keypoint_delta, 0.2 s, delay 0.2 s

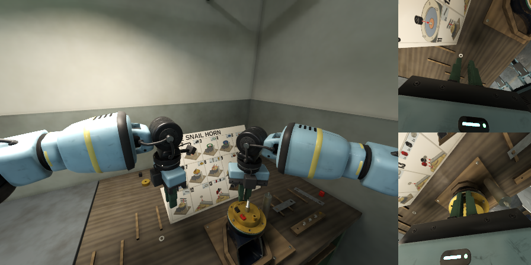R 147 364 364, -1 100 0, 100 1 -9, 8. L -81 325 319, 0 100 0, 56 0 -83, 16. Base. Camera 466, 0 34 94, 100 0 0

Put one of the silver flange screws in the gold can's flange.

R500500500485500502515500499
